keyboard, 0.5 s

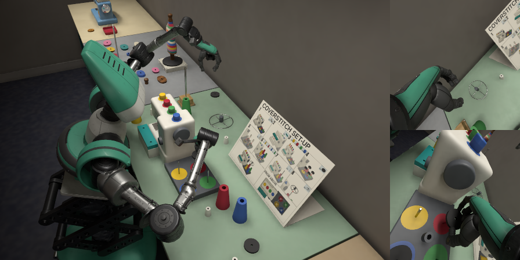R 12 913 943, 1 100 0, -16 0 99, 28, tips 17 18 107, 16 78 108, 7 45 63, -10 43 56, -22 42 51. L 60 691 1292, -1 100 0, -99 -1 -15, 39, tips 15 -20 125, 24 -73 126, 6 -74 126, -10 -40 66, -21 -39 60. Base. Camera 1008, 0 63 77, 100 0 0

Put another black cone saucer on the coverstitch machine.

R> f5 x15
